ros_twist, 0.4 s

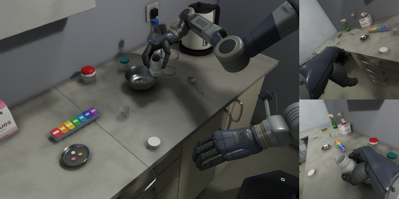R 531 -426 902, 29 70 -65, 94 -33 7, 41, tips 16 19 124, 22 74 125, 4 75 125, -12 76 122, -28 88 110. L 508 31 896, 31 -21 -93, -94 10 -33, 65, tips 15 -7 125, 21 -86 126, 3 -87 126, -12 -87 122, -28 -89 109. Camera 765 431 1475, -18 -74 -64, -97 25 -2

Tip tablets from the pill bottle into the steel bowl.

right_twist: {linear: {x: -0.036, y: 0.156, z: -0.053}, angular: {x: 0.71, y: -0.31, z: -0.28}}
right_gripper: {position: 0.026}
right_thumb: {thumb_x: 0.000, thumb_y: 0.000, thumb_z: 0.000}
right_index: {index_x: 0.000, index_y: 0.000, index_z: 0.000}
right_middle: {middle_x: 0.000, middle_y: 0.000, middle_z: 0.000}
right_ring: {ring_x: 0.000, ring_y: 0.000, ring_z: 0.000}
right_little: {little_x: 0.000, little_y: 0.000, little_z: 0.000}
left_twist: {linear: {x: 0.000, y: 0.000, z: 0.000}, angular: {x: 0.00, y: 0.00, z: 0.00}}
left_gripper: {position: 0.065}
left_thumb: {thumb_x: 0.000, thumb_y: 0.000, thumb_z: 0.000}
left_index: {index_x: 0.000, index_y: 0.000, index_z: 0.000}
left_middle: {middle_x: 0.000, middle_y: 0.000, middle_z: 0.000}
left_ring: {ring_x: 0.000, ring_y: 0.000, ring_z: 0.000}
left_little: {little_x: 0.000, little_y: 0.000, little_z: 0.000}
